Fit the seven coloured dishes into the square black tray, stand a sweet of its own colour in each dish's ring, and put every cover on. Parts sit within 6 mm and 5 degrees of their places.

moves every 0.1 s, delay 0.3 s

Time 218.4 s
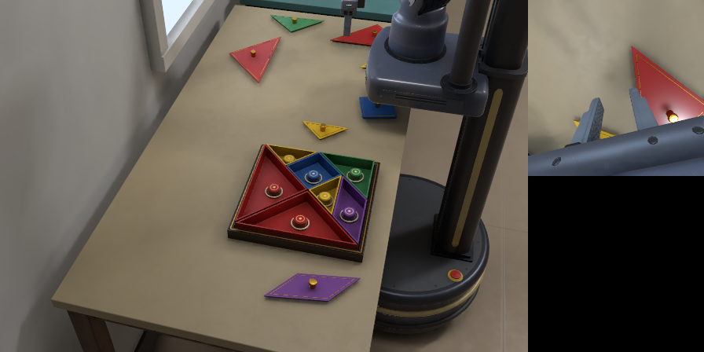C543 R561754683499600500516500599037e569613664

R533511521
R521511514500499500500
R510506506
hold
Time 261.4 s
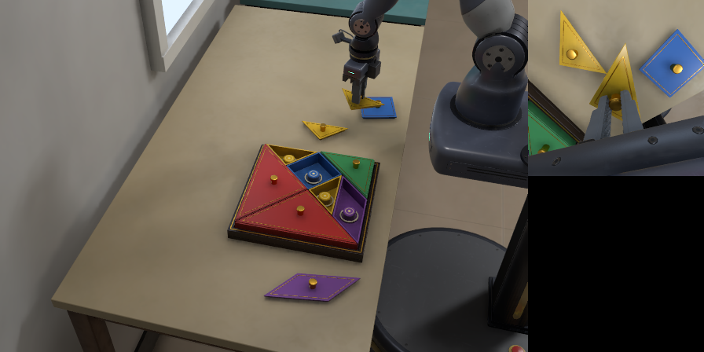C543 R555746578500600501559499581016e583608566

R480499450499525500500
R480500449500525500500
R481500449500525501500
R481499449499525501500
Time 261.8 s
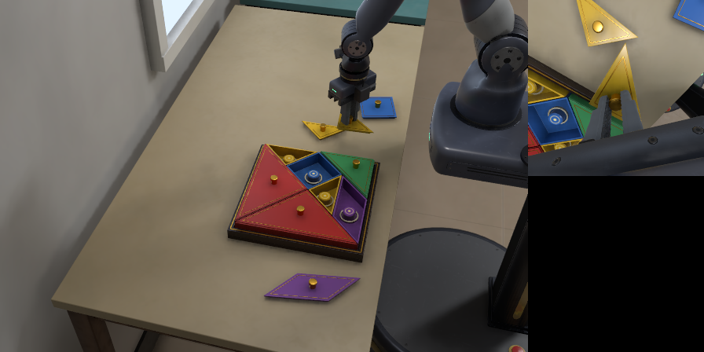C543 R547746556500600501584499554016e579609553

R481500450499525500500
R480502450499525500500
R481505452499524501500
R485511462499519501500
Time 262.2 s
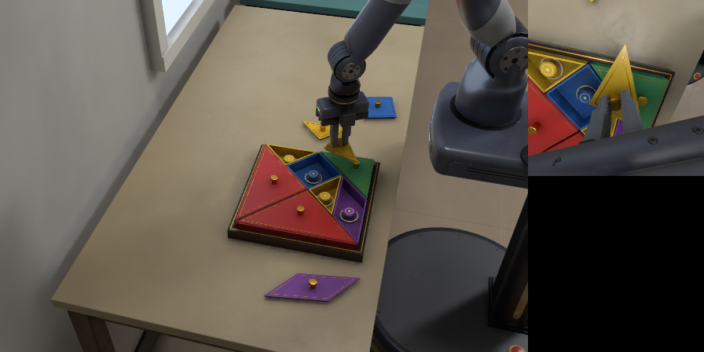C543 R539746534500600502598500520016e576611540

R490516474499514500500
R495511487
R499503497500502500500
hold
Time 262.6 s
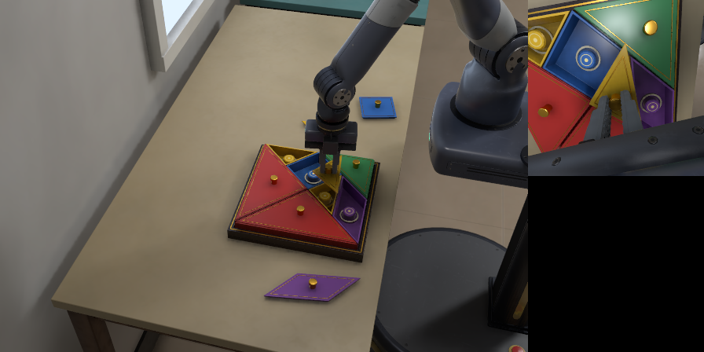C543 R532749514500600501599500486016e571617528

hold
hold
hold
hold
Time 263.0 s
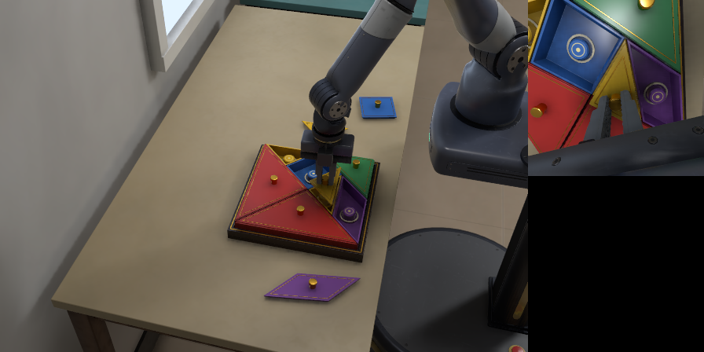C543 R530752510501600501598500480016e569619526

R501499503
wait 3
R501508500
R501515500500501501500
R501514500
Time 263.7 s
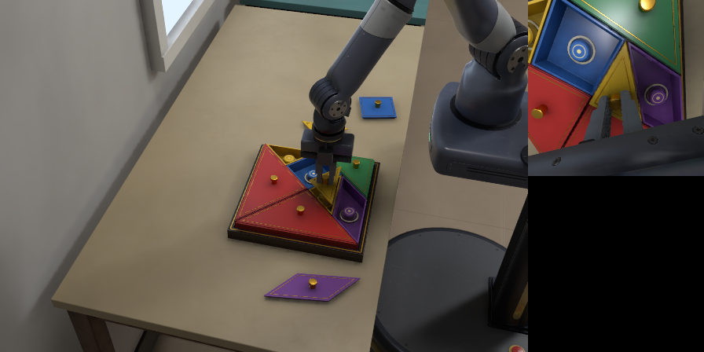C543 R530752511501600501598499480016e569619526

R501509501
R501506501
R501503501
R501501501
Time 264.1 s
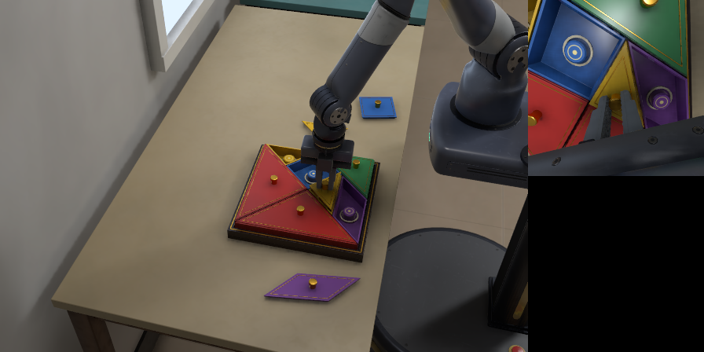C543 R530757511500600501598500479016e566622525

hold
hold
R501501501500500500510
R501501501500500500509
hold
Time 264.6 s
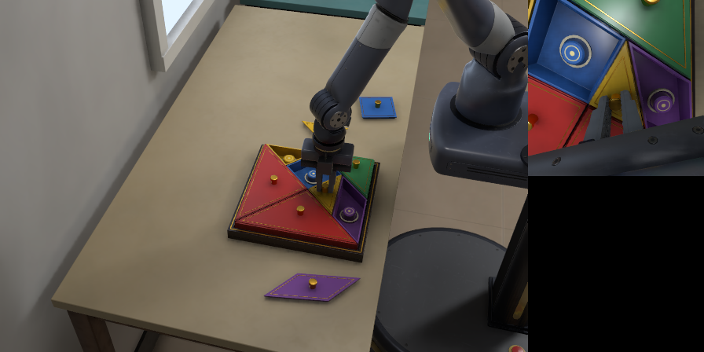C543 R530758511500600501598500479016e565623524

hold
R501493500
R501484500
R505479510
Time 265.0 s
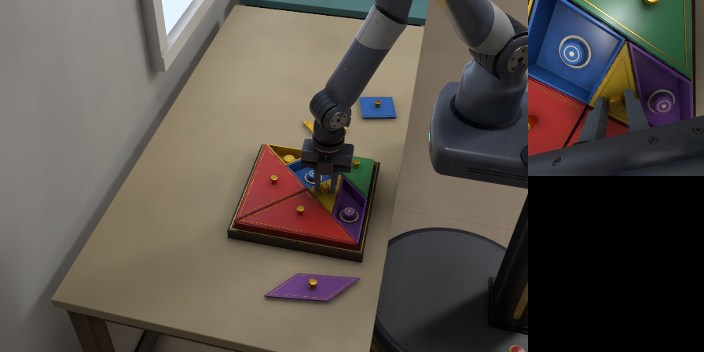C543 R530759511500600501598500479025e565624524

R513479527500499500500
R519484540500499500511
R522492545500499500500
R523497547
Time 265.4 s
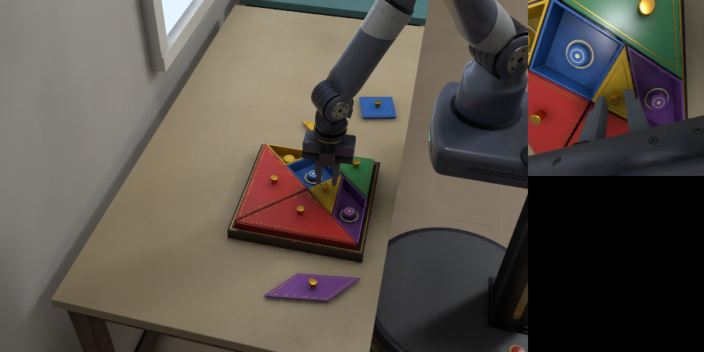C543 R532752514500600501598500479025e568620526

R524499548500499500500
R524500547
R523500547500499500500
R523499547
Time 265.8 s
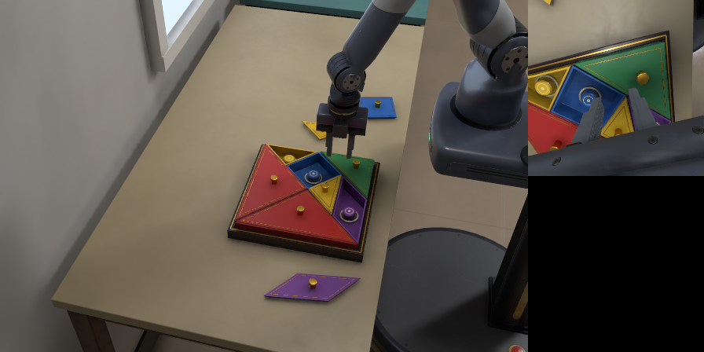C543 R541749533500600501598500480036e573613538

R524499548
R523500547501499500500
R523500547
R523500548
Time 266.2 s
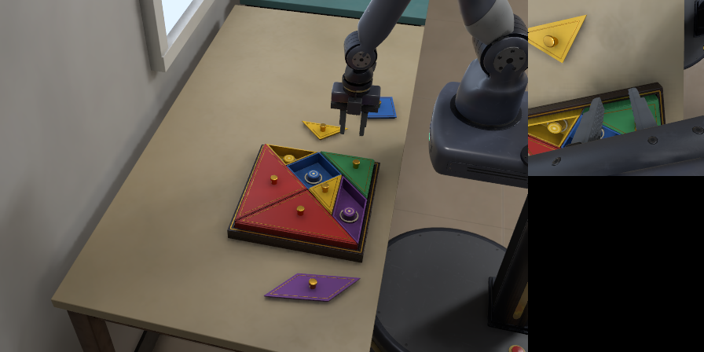C543 R550749554500600500598500482036e577610550

R523500548500499500500
R523500547
R523500548501499499500
R522504547501499499500
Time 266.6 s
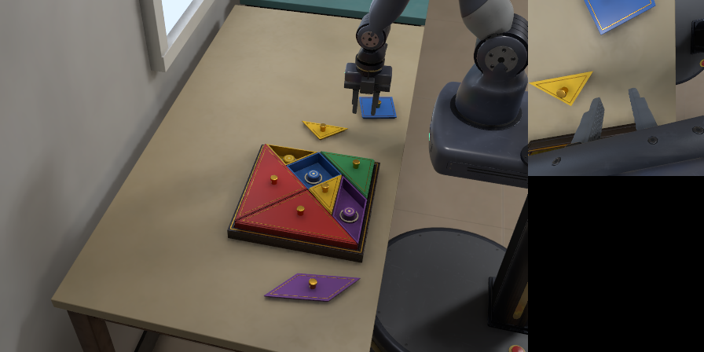C543 R560749574499600500599501483036e581609564

R522510546
R517517537501499500500
R511523525
R505520513
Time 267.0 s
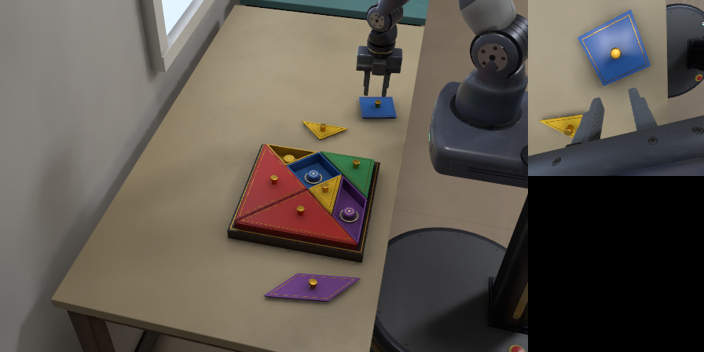C543 R569750595500600500599500484036e587610578

R502510505
hold
R500500500500500500500
hold
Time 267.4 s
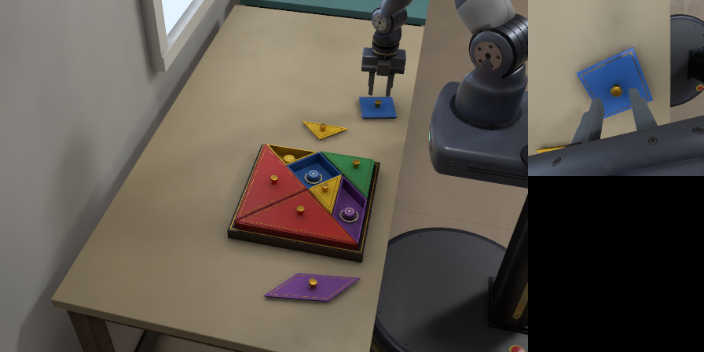C543 R574759604500600500599500485036e586617591

hold
R500508500
R500517499
R501519499
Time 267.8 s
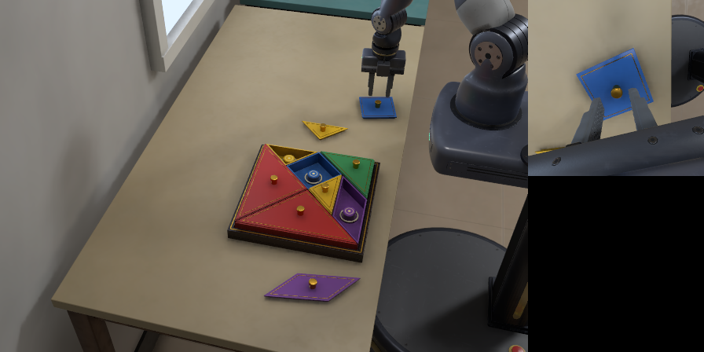C543 R574759604500600500599500485036e586617592

R501515500
R500510500
R500507500
hold
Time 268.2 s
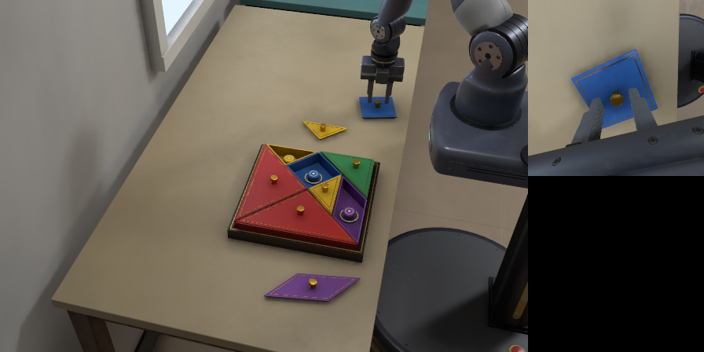C543 R574765604500600500599500485036e582622595

hold
R500499500500500500464
hold
hold
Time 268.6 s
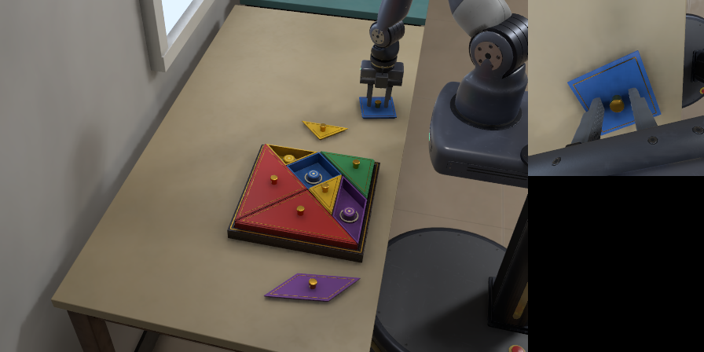C543 R573768604500600500599500485036e580625597

hold
hold
hold
hold
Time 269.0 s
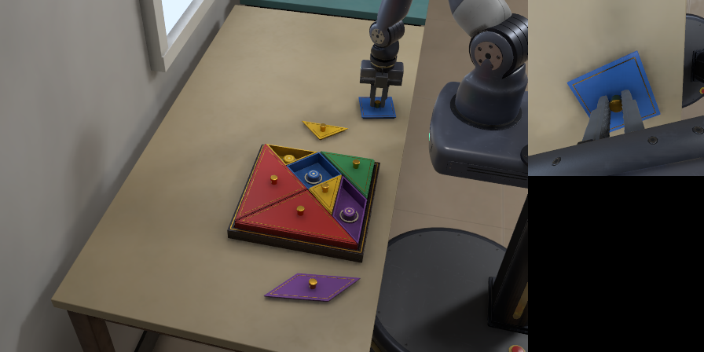C543 R573768604500600500599500485017e580625597

hold
hold
R501500499
hold
R500500498
R500500499
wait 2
R500494500
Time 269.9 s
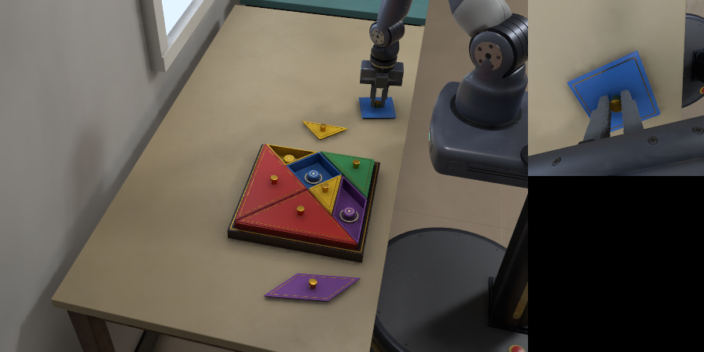C543 R573768604500600500599500485016e580625597

R500486499
R499470497
R497457493500499500500
R489458482500496500500
R480466470500493500500
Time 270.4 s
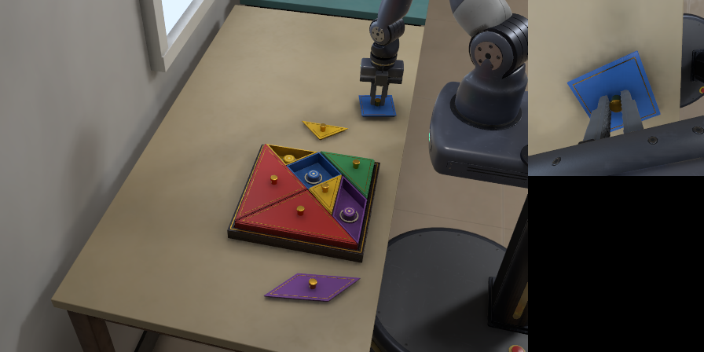C543 R573765604500600500599500485016e581623595

R474480461500491500500
R471490457499491500500
R469497455499491500500
R469500455499490501500
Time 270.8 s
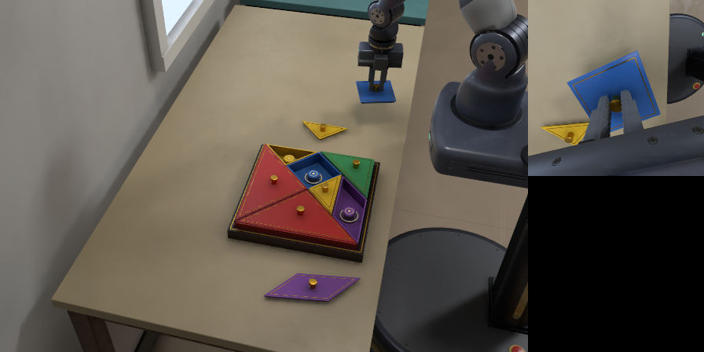C543 R568748596500600501600500491016e589609579

R469501454499490501500
R469500454499490500500
R469500454500490500500
R469500455500490501500
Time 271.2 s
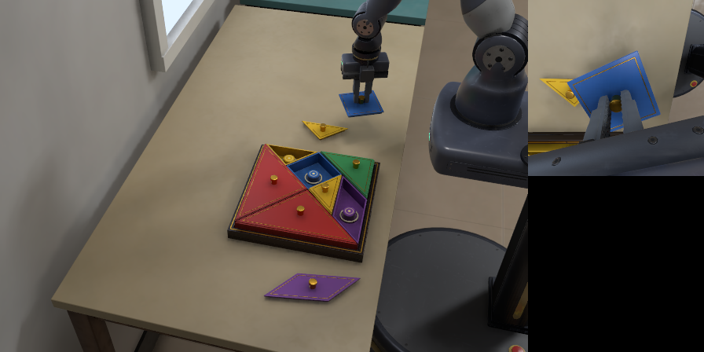C543 R556746577500600501600500505016e584608566

R469501455499490501500
R469501455499491500500
R469502455499491500500
R470503458499490501500
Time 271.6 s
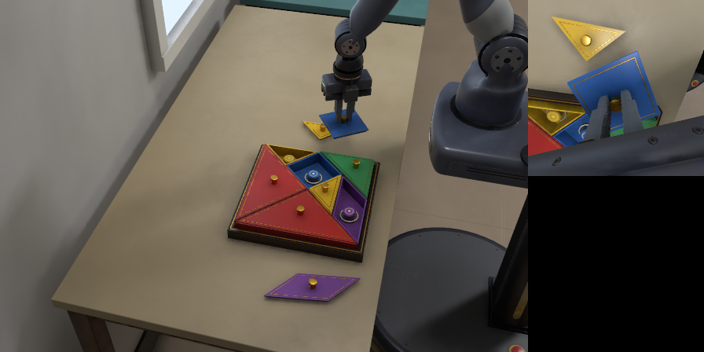C543 R543746557500600501598500520016e577610553

R475508464499492501500
R482511473500494500500
R490508485
hold
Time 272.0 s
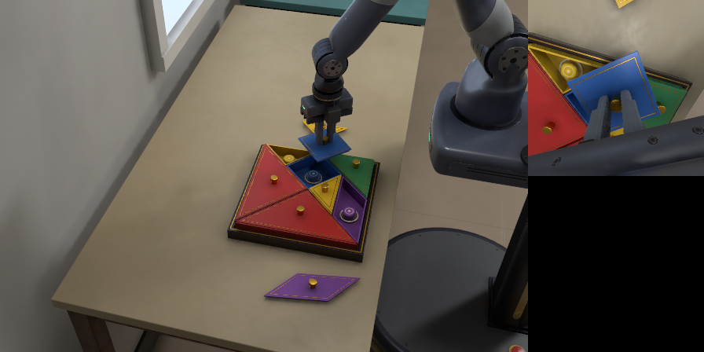C543 R530747537500600501594500534016e571614542

R500499501499500501500
hold
hold
hold
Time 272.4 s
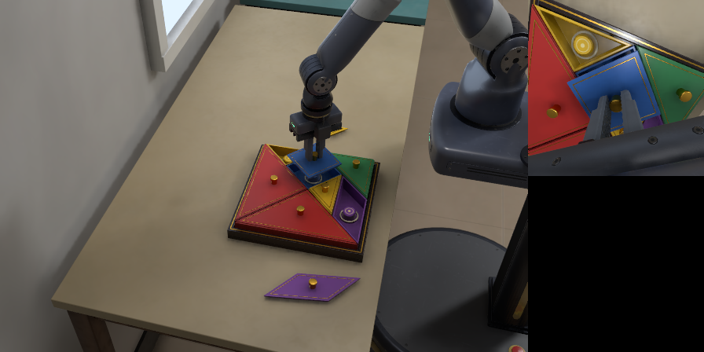C543 R525750529500600501592500539016e567618537

hold
hold
R501499502
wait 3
R501512500
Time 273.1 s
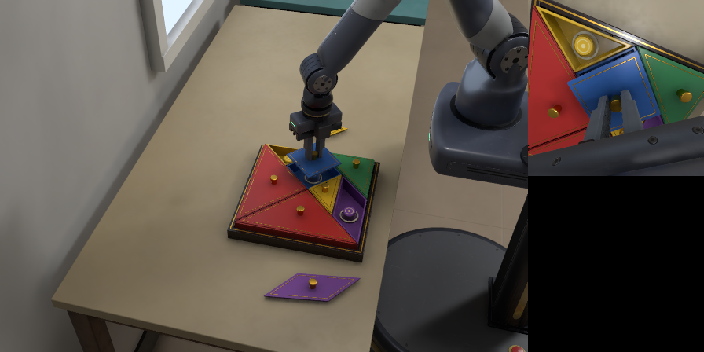C543 R524750530499600500592501539016e567618538

R502523500
R501520501
R501511501
R501505501
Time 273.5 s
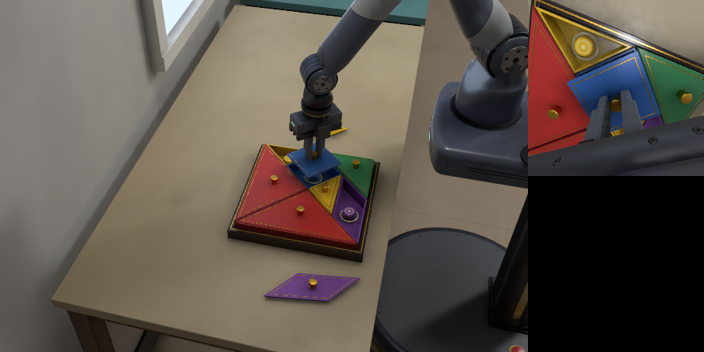C543 R525752530499600500592501539016e566619538

R501503500
hold
R501500500500500500500
hold
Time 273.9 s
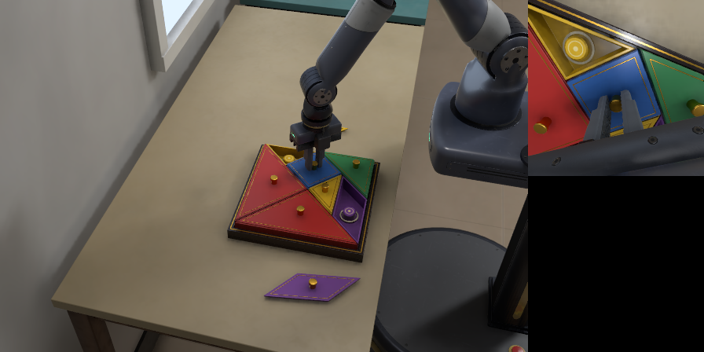C543 R525758530499600500592501539016e562623537

hold
R501500501500500500510
R501500501500500500509
hold
hold
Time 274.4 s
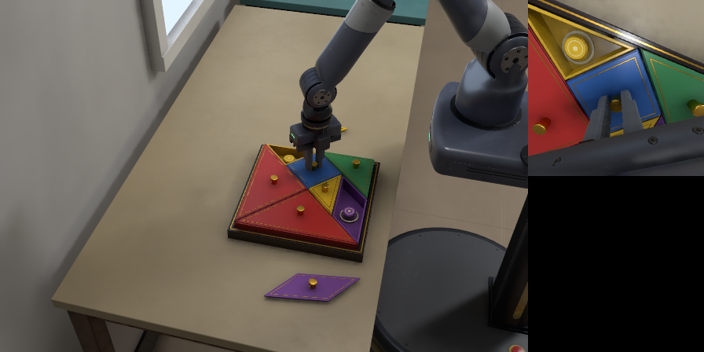C543 R525758530500600501592500539016e562623537

R501494500
R501485500
R503479511
R507479530
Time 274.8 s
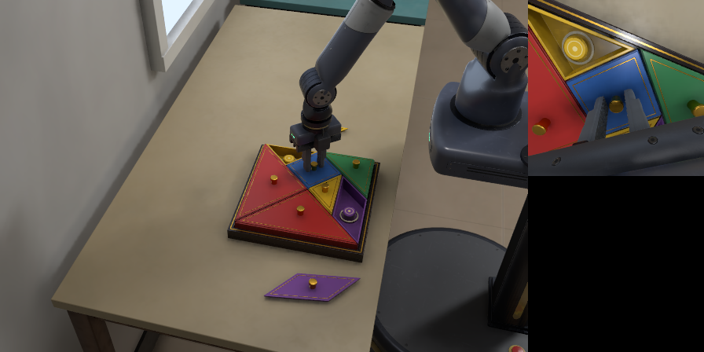C543 R525759530500600501592500539025e562624537

R509485545500501500511
R511492552
R512497554500501500500
R512499554
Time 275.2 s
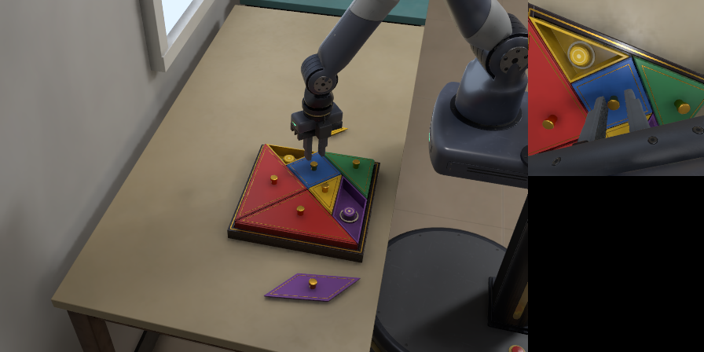C543 R526751536500600501592500539025e567618541

R512504553
R511509552500501500500
R509516543
R506523530
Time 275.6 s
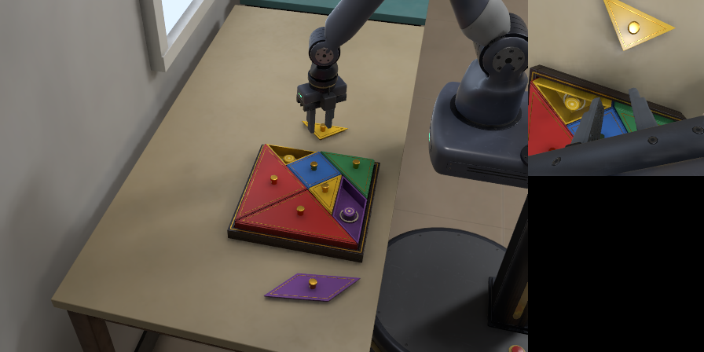C543 R530749559499600500593501538036e570615555

R504521515
R502511505
R501502501501500500500
hold
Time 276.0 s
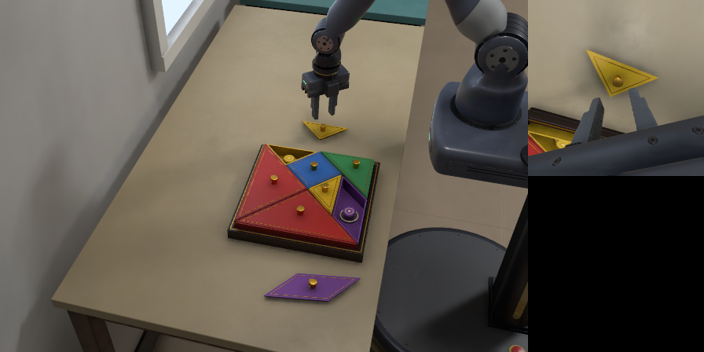C543 R533756577499600499593501537036e567620567

hold
R501508500
R501516500
R500518500
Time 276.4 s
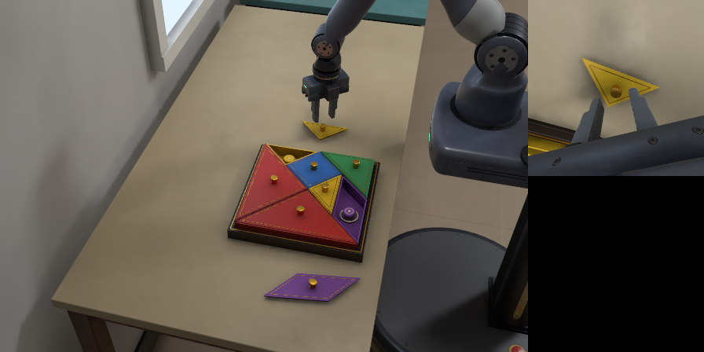C543 R534759578500600500593500537036e565622568

R500515500
R501511500
R501506500
R501503500
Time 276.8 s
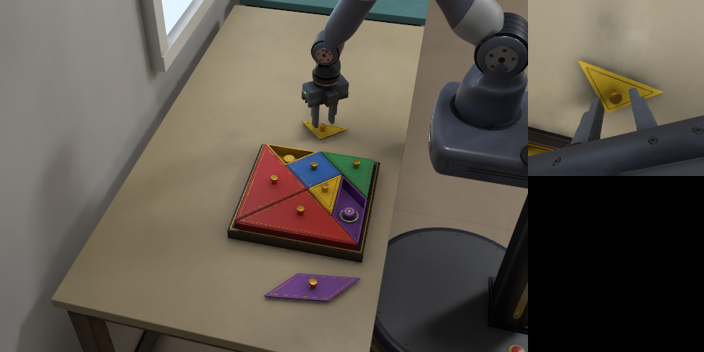C543 R534764578500600500593500537036e562626569

hold
hold
R500499500500500500464
hold
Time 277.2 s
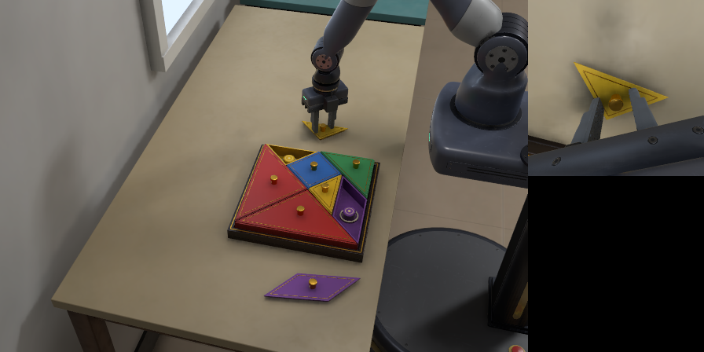C543 R534768578500600500593500537036e559629570

R501499500
hold
hold
hold
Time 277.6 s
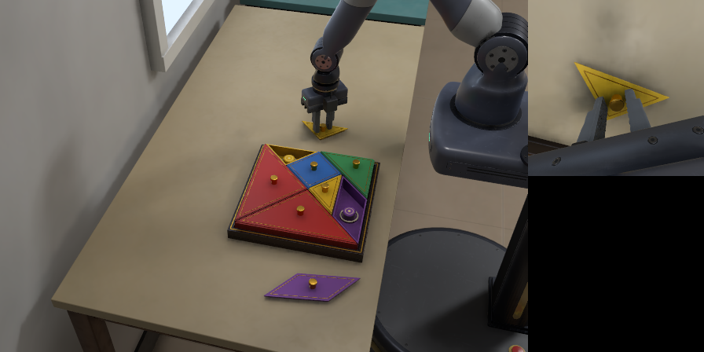C543 R534768578500600501593500537022e559629570

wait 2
R501494500
R500486499
R498471496
R493460490
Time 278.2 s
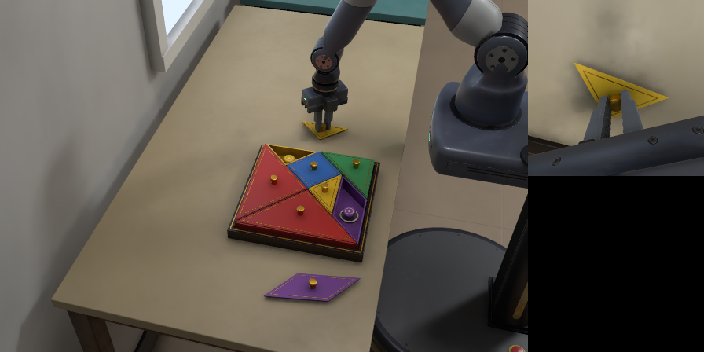C543 R534768578500600500593500537016e559629570

R485462478
R478472468500499500500
R473485461
R471494459500499500500
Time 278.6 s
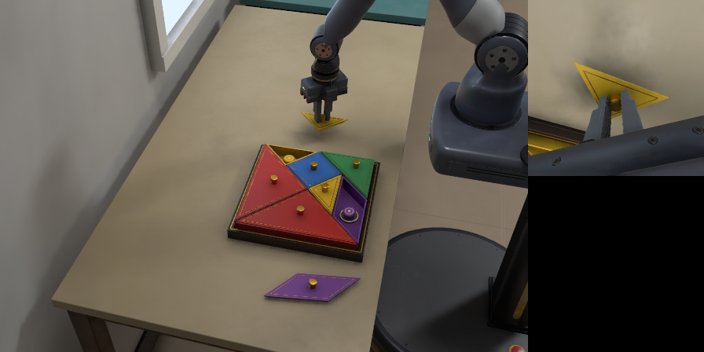C543 R532757576500600501593500537016e566621566

R471499458500499500500
R472502460
R477506467499499500500
R482508474
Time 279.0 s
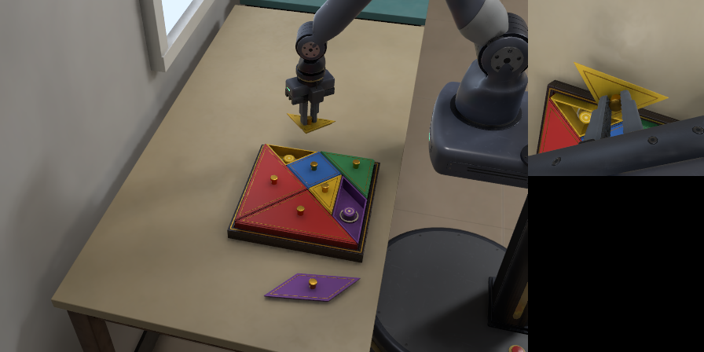C543 R521749560500600501592500538016e566618555

R491505486
R498501496500500501500
hold
hold
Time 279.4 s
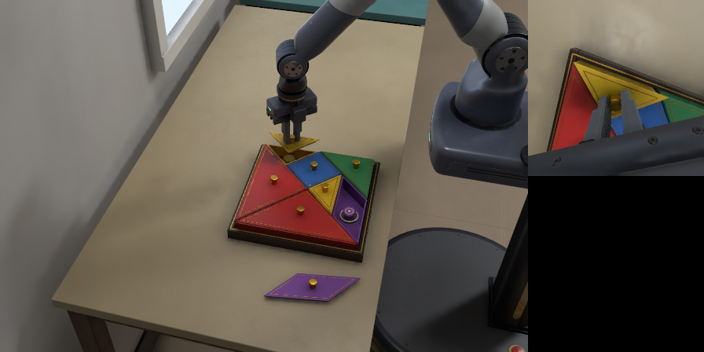C543 R511751545501600501592499539016e560624546

R501508501
R501515501500499500500
R501514501
R501509501
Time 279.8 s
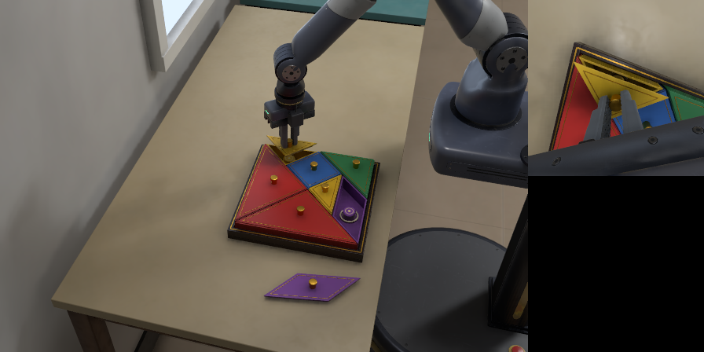C543 R510752544500600501592500539016e560624546

R501505501
R501503500
R501501500
hold
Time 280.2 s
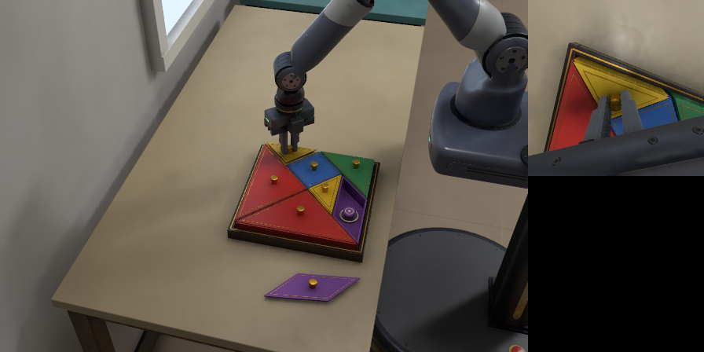C543 R510758544500600501592500540016e557628546

hold
R501500501500500500510
R501500501500500500509
hold
hold
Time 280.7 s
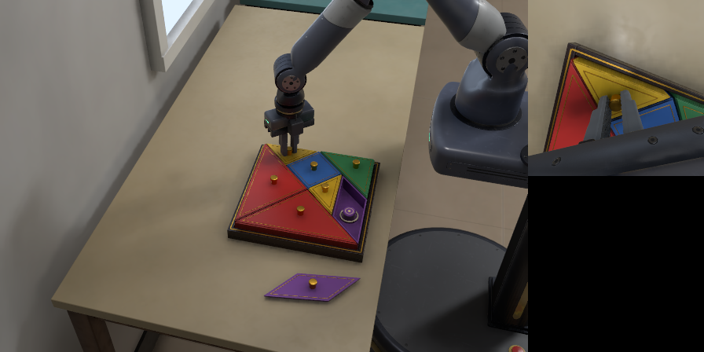C543 R510758544500600501592500540016e556628546

R501494500
R501484500
R502479490
R504479471
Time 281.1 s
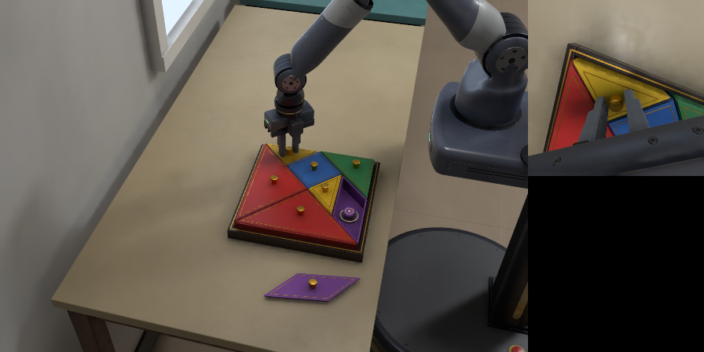C543 R510759544500600501592500540025e556629546

R505484455500501500511
R506491449
R506497447
R505499447
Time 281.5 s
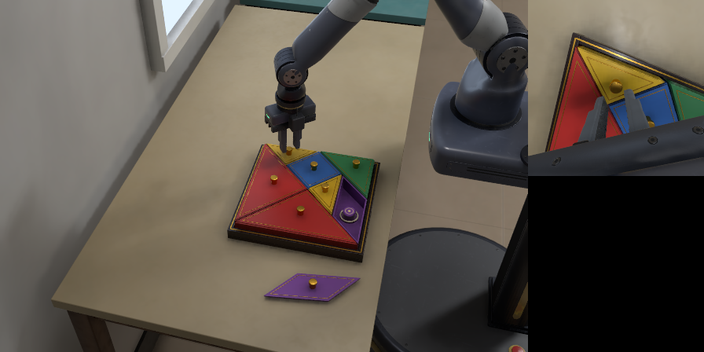C543 R511751538500600501592500540025e560624542

R505500447
R506500447499501500500
R506499447
R506499448
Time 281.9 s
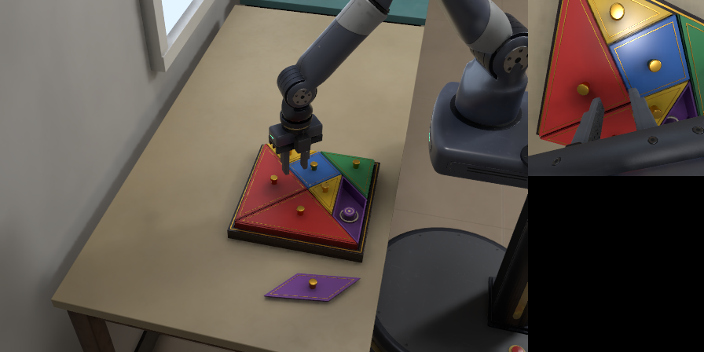C543 R513749515500600501592500539036e563623530

R506499447500501500500
R506499447
R505499447
R506500448499500500500
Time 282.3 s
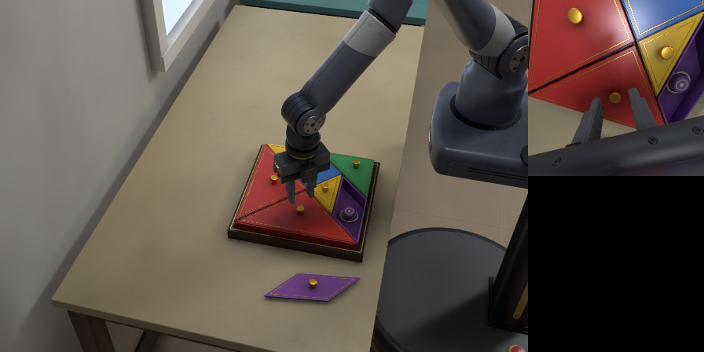C543 R516749492500600501592500538036e565626517

R506504448
R505509449499501500500
R504516458
R503522473
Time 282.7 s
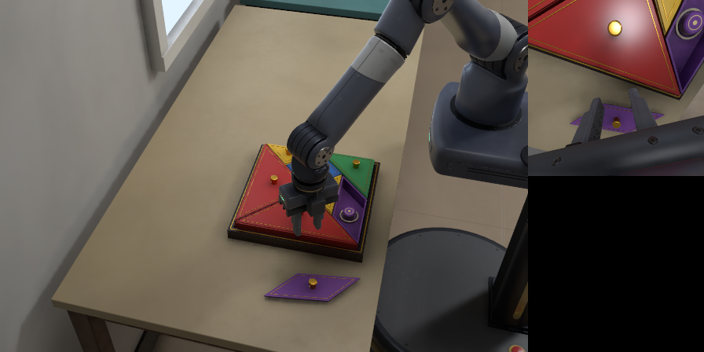C543 R518749469500600501593499538036e568632505

R502520487
R501510495
hold
hold
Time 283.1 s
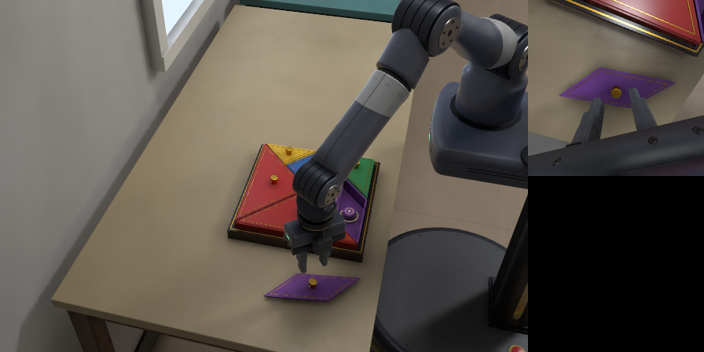C543 R520756451500600501593499537036e568642494

hold
R501508501
R501516501
R501518501
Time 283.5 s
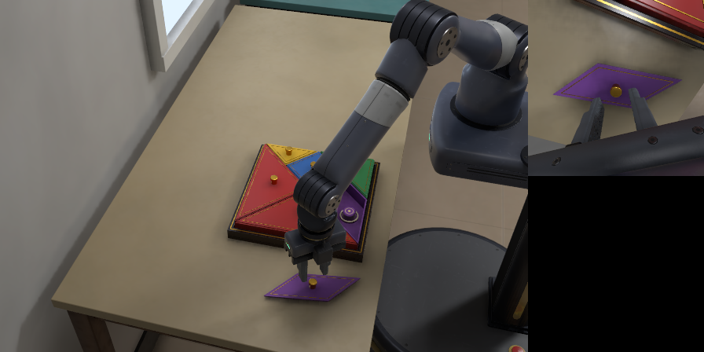C543 R521759449500600501593500537036e567645493

R500514501
R500511501
R500507501
hold
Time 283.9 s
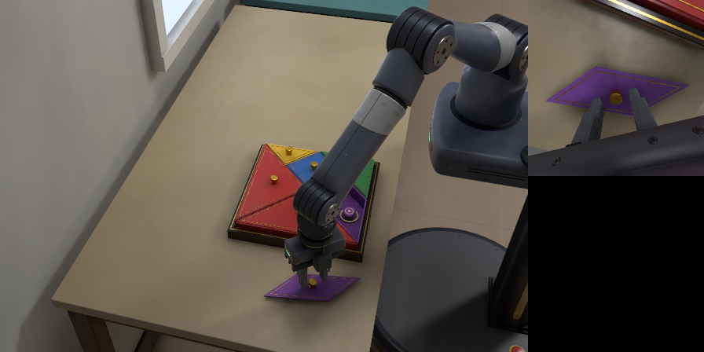C543 R521765449500600501593500537036e566648492

hold
R501499501500500500464
hold
hold
